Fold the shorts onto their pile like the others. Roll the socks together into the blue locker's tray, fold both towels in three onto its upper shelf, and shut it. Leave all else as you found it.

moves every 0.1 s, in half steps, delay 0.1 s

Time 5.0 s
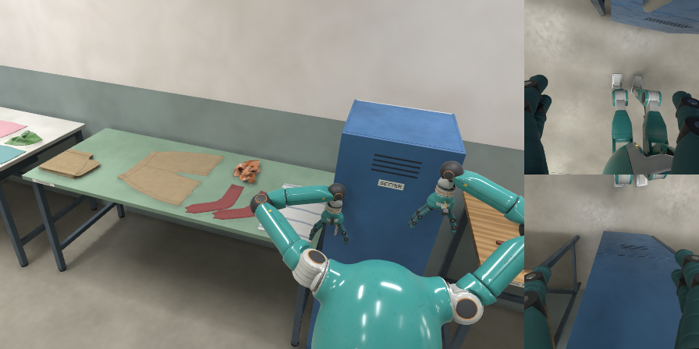C530 R668708529501600500402501519126t500425646i512574647m488574647e722672483 L585756566501600500598499481126t500575645i512426647m488426647e511710556

hold
B497500499
B488500497
B476500495
B465500492
B454500489
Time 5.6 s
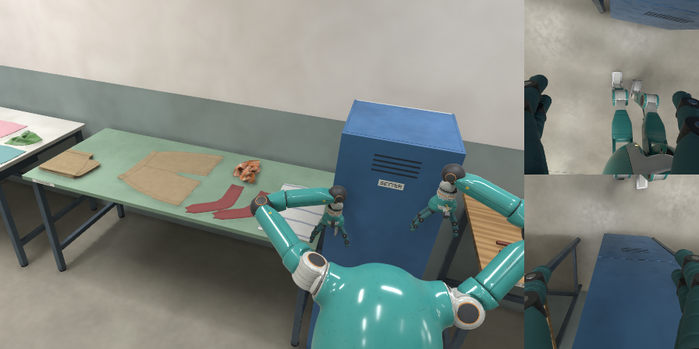C530 R668709520501600499402501520126t500425646i512574647m488574647e720672472 L585756557501600500598499480126t500575645i512426647m488426647e511710548

B446501487
B441501487
B437501486
B435501485
B436501485
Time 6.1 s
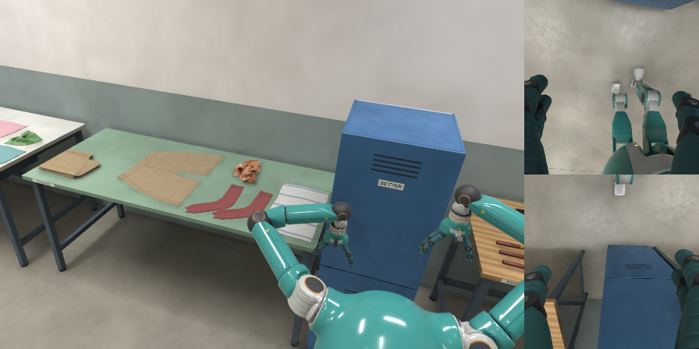C530 R663708480501600500403501526126t500425646i512574647m488574647e714672434 L583756523501600500597499474126t500575645i512426647m488426647e509710521

B439501486
B444501487
B451500488
B460500490
B471500493
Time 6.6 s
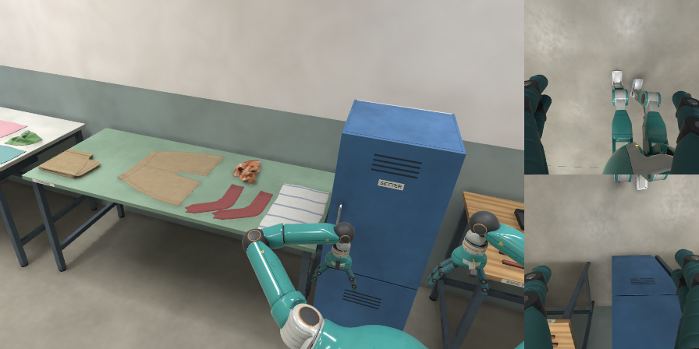C530 R659708452501600500405501530126t500425646i512574647m488574647e707672401 L580756498501600500595499470126t500575645i512426647m488426647e506710498

B482500496
hold
hold
L498498508502500501500 B500500500
L480476521513494500500
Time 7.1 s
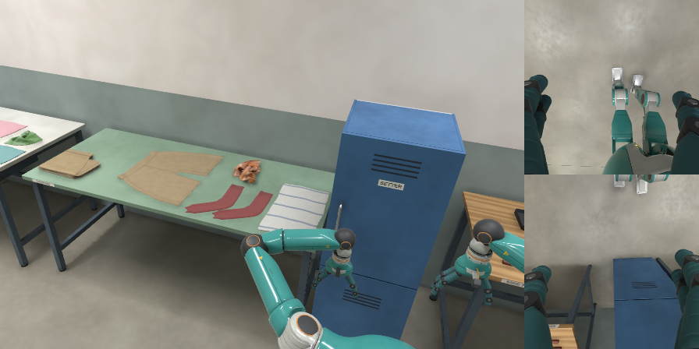C530 R658709449501600499405501531126t500425646i512574647m488574647e706672396 L580756495500600500595500469126t500575645i512426647m488426647e505710494

L461450532527490500500
L450440542533488501500
L452442547535488502500
L452442547535488502500
L453442546535488502500
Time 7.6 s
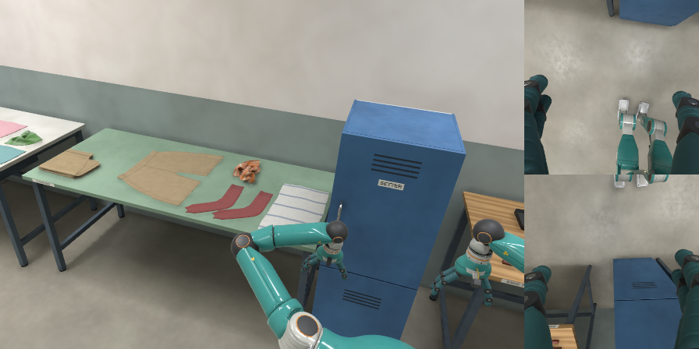C530 R658709448501600500405501531126t500425646i512574647m488574647e705672395 L568741507498596529598507481126t500575645i512426647m488426647e495703486

L453442546535488502500
L453442546535488502500
L452444547533488501500
L454444546533488501500
L454442546535488502500
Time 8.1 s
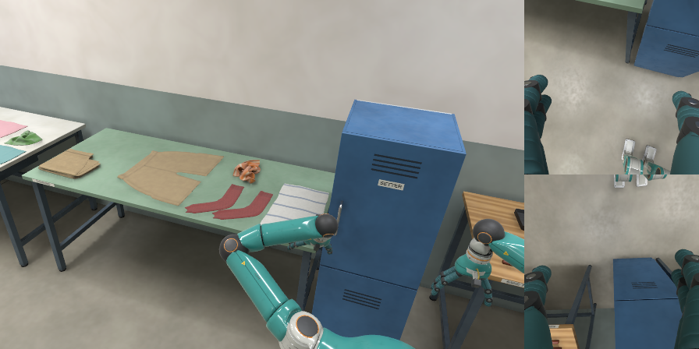C530 R658709448501600500405501531126t500425646i512574647m488574647e705672395 L553723522492580560599512497126t500575645i512426647m488426647e487700479

L453444546535488502500
L452444547535488502500
L454444546535488502500
L454444546535488502500e480496477
L454444546535488502500e482496478
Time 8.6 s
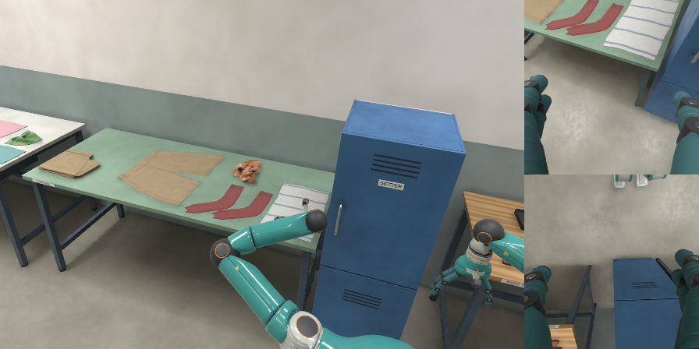C530 R658708448501600500405501531126t500425646i512574647m488574647e705672395 L541709534484559579599513511126t500575645i512426647m488426647e481699472

L453444548535488502500e483500480
L453446548533488501500e486502484
L453446548533488501500e488502485
L453444548535488502500
L454446546535488502500
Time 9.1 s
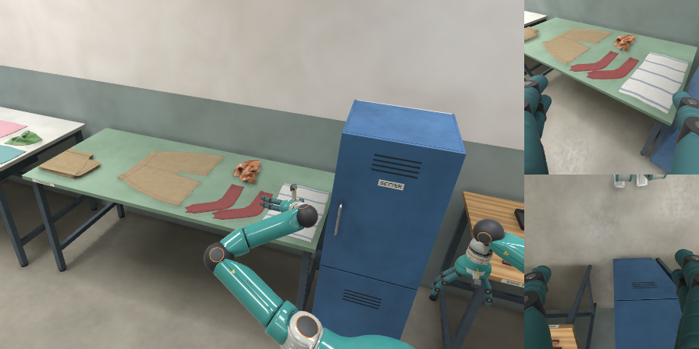C530 R658709448501600500405501531126t500425646i512574647m488574647e705672395 L527691548472529592596508527126t500575645i512426647m488426647e478699468

L453446548536488500500
L452444550536488500500
L457448546533488501500
L475468528521492502500
hold
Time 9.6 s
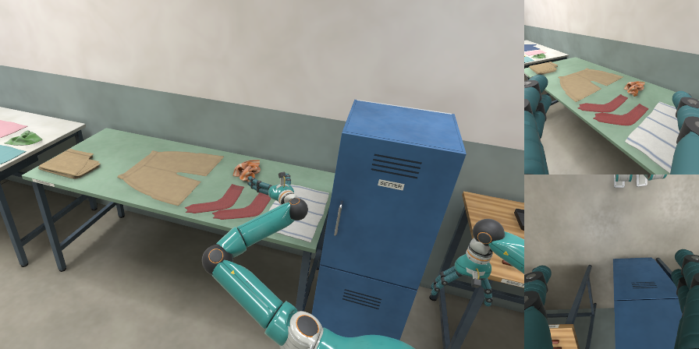C530 R658708448501600500405501531126t500425646i512574647m488574647e705672395 L517679559463506593593500537126t500575645i512426647m488426647e477700468

hold
L498500499
R502500501500498500500 L500500500
R507502508502486496500 L509506496496504500500
R513504513504472491500 L518512491493506501500
